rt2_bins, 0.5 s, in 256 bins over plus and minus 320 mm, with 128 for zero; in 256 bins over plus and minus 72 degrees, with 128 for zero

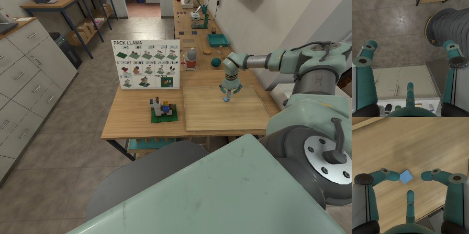R 411 -581 892, -9 -29 -95, -97 -20 16, 49, tips 0 -33 134, 28 16 134, -28 16 134. L 290 447 1167, 0 0 -100, 0 -100 0, 142, tips 0 82 147, 71 -41 147, -71 -41 147. Base. Head -27 56. Camera 87 -33 1437, 50 -25 -83, -45 -89 0

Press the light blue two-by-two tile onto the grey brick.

0 128 128 127 128 128 128 167 128 128 128 128 128 128 128 128 128 128 128 128 128 128 128 0 128 128 128 128 128 128 128 128 128 128 128 128 128 128
